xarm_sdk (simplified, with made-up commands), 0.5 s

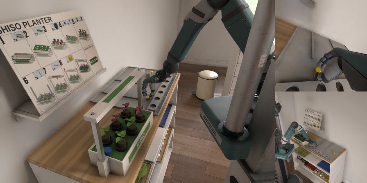R 406 381 896, -9 15 -99, 85 53 1, 27, tips 15 26 124, 21 68 126, 4 68 126. Base. Camera -466 497 1438, 86 -6 -51, -9 -100 -4
arm.set_servo_cartesian([406.4, 381.2, 895.6, 179.7, -9.9, 122.4])
arm.set_gripper_position(242)
arm.move_thumb(15.3, 25.8, 124.4)
arm.move_index(21.2, 68.2, 125.7)
arm.move_middle(4.1, 68.1, 125.7)
base.move(0.0, 0.0, 0.0)

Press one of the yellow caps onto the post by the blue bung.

arm.set_servo_cartesian([406.4, 381.7, 882.6, 179.6, -9.9, 122.4])
arm.set_gripper_position(209)
arm.move_thumb(15.3, 27.8, 124.4)
arm.move_index(21.2, 66.2, 125.7)
arm.move_middle(4.1, 66.1, 125.7)
base.move(0.1, 0.0, 0.0)
